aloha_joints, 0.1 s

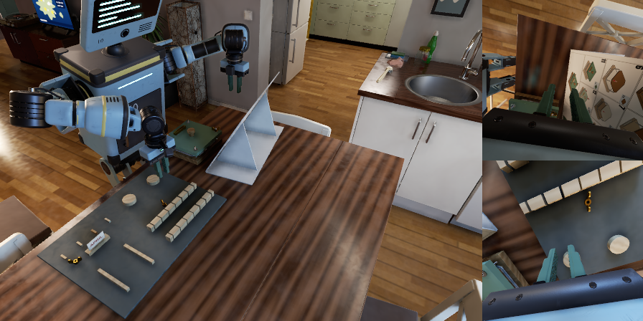R joints 135 38 -125 107 -67 71 60, 435 -203 76, 0 0 -100, -5 -100 0, 20. L joints 119 55 -84 109 108 -106 -27, 400 276 187, 0 0 -100, 100 9 0, 28. Torso joints 507. Base. Camera 1129 -713 780, -45 64 -63, 82 57 0
[2.078, 0.958, -1.471, 1.903, 1.879, -1.849, -0.478, 0.26, 2.349, 0.659, -2.188, 1.874, -1.170, 1.244, 1.053, 0.19, 0.507, 0.000, 0.000, 0.000]

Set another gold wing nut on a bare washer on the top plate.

[2.130, 1.031, -1.496, 1.880, 1.890, -1.884, -0.246, 0.26, 2.274, 0.704, -2.173, 1.750, -1.215, 1.277, 0.991, 0.19, 0.506, 0.000, 0.000, 0.000]
